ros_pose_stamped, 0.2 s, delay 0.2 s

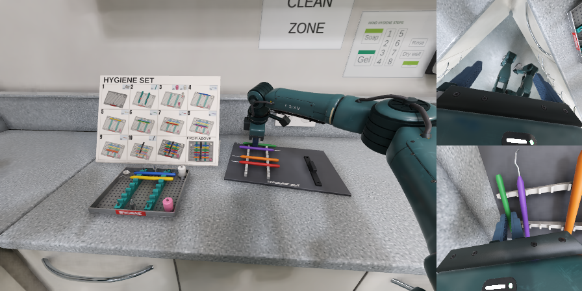R 635 -362 913, 32 -20 -93, -79 47 -38, 10. L 299 245 1045, 1 0 -100, 30 -96 0, 110. Base. Head -19 28. Camera 115 -30 1218, 83 -29 -47, -33 -94 0
right_pose: {position: {x: 0.6352, y: -0.3617, z: 0.9132}, orientation: {x: -0.484, y: 0.854, z: -0.169, w: 0.093}}
right_gripper: {position: 0.0096}
left_pose: {position: {x: 0.2991, y: 0.2455, z: 1.0449}, orientation: {x: -0.989, y: -0.150, z: -0.003, w: 0.000}}
left_gripper: {position: 0.1100}
base: {forward: 0.0000, left: 0.0000, turn_left: 0.000}
head: {pan: -0.338, tilt: 0.486}

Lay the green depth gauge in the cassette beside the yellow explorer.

right_pose: {position: {x: 0.6296, y: -0.3595, z: 0.9322}, orientation: {x: -0.484, y: 0.854, z: -0.169, w: 0.093}}
right_gripper: {position: 0.0004}
left_pose: {position: {x: 0.2991, y: 0.2457, z: 1.0447}, orientation: {x: -0.989, y: -0.149, z: -0.003, w: 0.000}}
